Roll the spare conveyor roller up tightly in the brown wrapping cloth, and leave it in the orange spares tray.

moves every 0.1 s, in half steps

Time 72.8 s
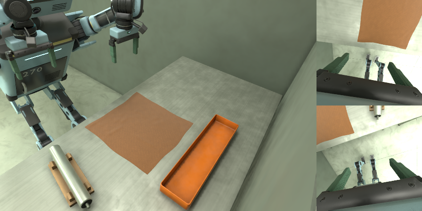C540 R404607412500600500434500425110e341576375 L476612456500600500435500424110e476580530

hold
B503501501
B512503502
B524507503
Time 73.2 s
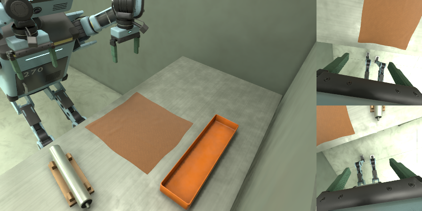C540 R406607411501600500435500424110e343576374 L478611456501600500435500424110e478580529

B536511505
B546514507
B554515509
B559517510
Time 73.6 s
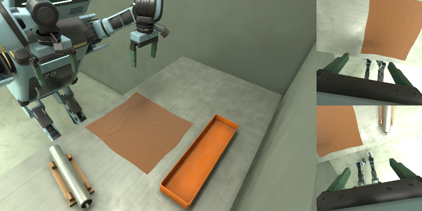C540 R429607403500600500436500423110e363576366 L499611450501600500437500422110e495580524

B562518510
B562518509
B560518509
B556517509
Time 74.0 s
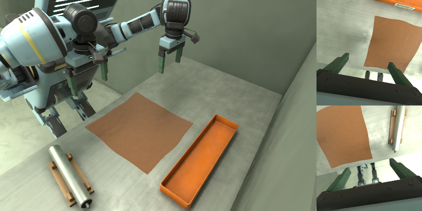C540 R457607394500600500438500421110e392576355 L526612442500600500439500421110e519580516

B550515508
B540511506
B530508505
B518505503
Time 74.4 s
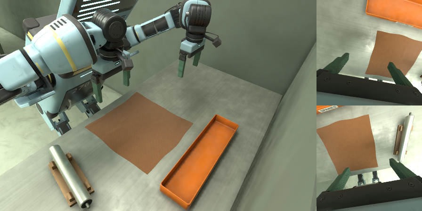C540 R474608389500600500440500420110e412576348 L543612438500600500441500420110e536580512

B507502501
hold
hold
hold
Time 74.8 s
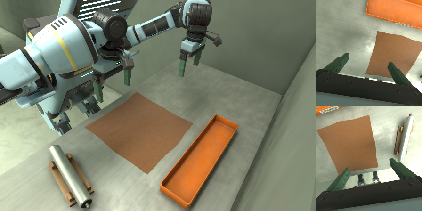C540 R474607389500600500440500420110e414576347 L542611438501600500441500420110e538580511

hold
hold
hold
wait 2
R501500504502502500500
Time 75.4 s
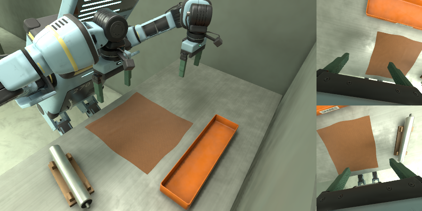C540 R474607389500600500440500420110e414576347 L543612438500600500441500420110e538580511

R502502508506502499500
R501502514510504498500
R501502520514508499500
R503502528518510498500e493504496
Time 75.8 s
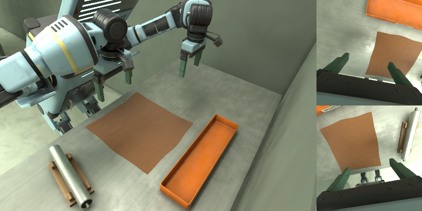C540 R475608392501600506437506422110e414578346 L543612438500600500441500420110e538580511

R503500532522512497500e490504494
R503498538526514496500e490506492
R504494542530516497500e489510490
R505490548535520500500e491512490
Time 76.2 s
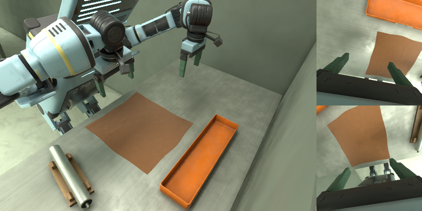C540 R475607400505597524430521432110e412579345 L543611438500600500441500420110e538580511

R504486552539522501500e489512490
R505478554544524502500e487514489
R505470554546528505500e487516487
R505462556551530508500e487514489
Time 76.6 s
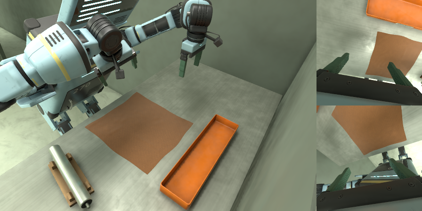C540 R476603412510585552419537455110e410581343 L543611438500600500441500420110e538580511

R507454554554532512500
R508444550559534515500
R512434542562536520500e480520486
R514428534566536526500e481518488
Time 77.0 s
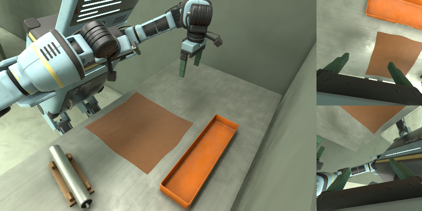C540 R478591422518558579407537494110e406585340 L543612438500600500441500420110e538580511

R518420525568538529500
R521414511572538534500
R525412494573536538500
R530414479576536542500
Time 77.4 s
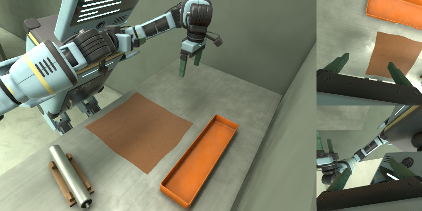C540 R482573425533520592405505532110e402590337 L543611438500600500441500420110e538580511

R534418463578536545500e473520488
R537426448581534549500e471520488
R541436431584532552500e473522490
R544452416587530554500e475526489
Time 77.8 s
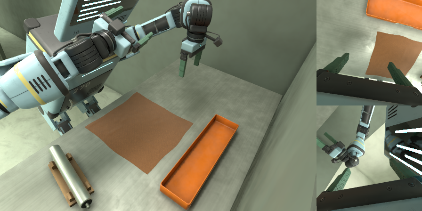C540 R490557415555483582424449541110e397594335 L543612438500600500441500420110e538580511

R545468403589530553500
R542486398589530553500
R540508390589528555500
R533528387589528555500
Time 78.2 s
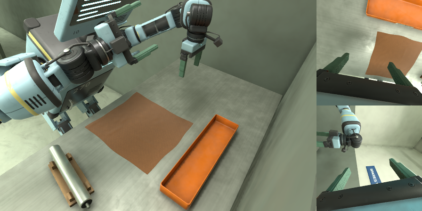C540 R500553393581468549461408504110e391599333 L543612438500600500441500420110e538580511

R527548389589528555500
R518568391589530553500
R507586400584530552500
R495600409584532552500
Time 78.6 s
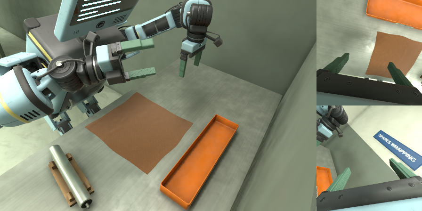C540 R504567370598485513494415447110e385604332 L543612438500600500441500420110e538580511

R483608420580534551500
R471618431577536550500
R458622444573536549500
R447620457569536549500
